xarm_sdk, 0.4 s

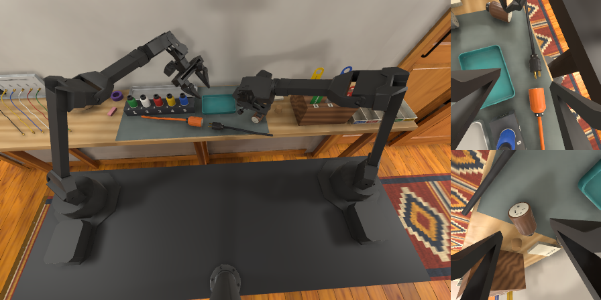R 379 -156 909, 31 -29 -91, 67 74 -1, 61. L 425 51 986, -27 -48 -83, -85 53 -3, 63. Camera -140 -4 1490, 50 -3 -86, -6 -100 0
right.set_servo_cartesian([379.4, -155.7, 908.8, -179.5, 24.9, 138.3])
right.set_gripper_position(783)
left.set_servo_cartesian([425.2, 50.7, 985.9, -178.0, -33.4, -123.0])
left.set_gripper_position(817)

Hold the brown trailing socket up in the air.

right.set_servo_cartesian([380.8, -166.3, 910.1, -179.2, 29.3, 143.1])
left.set_servo_cartesian([425.0, 50.8, 985.9, -178.0, -33.4, -123.0])
left.set_gripper_position(816)
